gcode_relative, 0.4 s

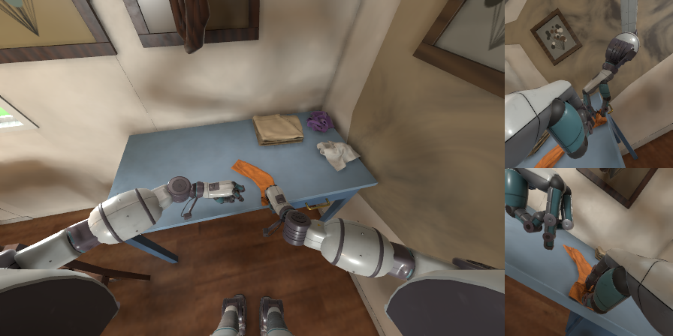R 470 -82 829, 39 9 -92, 90 19 40, 7, tips 22 44 153, 30 71 155, 6 72 154. L 450 54 876, 12 -56 -82, -17 80 -57, 0, tips 30 -55 100, 26 -60 154, 8 -55 93. Base. Head 0 52. Camera 100 0 1542, 61 0 -79, 0 -100 0

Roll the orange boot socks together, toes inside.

T1 G91 G1 X1.7 Y1.0 Z-1.3 A-2.0 B10.8 C-0.4 S1.0
T1 M100 (thumb) -0.3 -1.2 1.2
T1 M100 (index) 0.0 1.5 1.0
T1 M100 (middle) 0.0 0.1 0.9
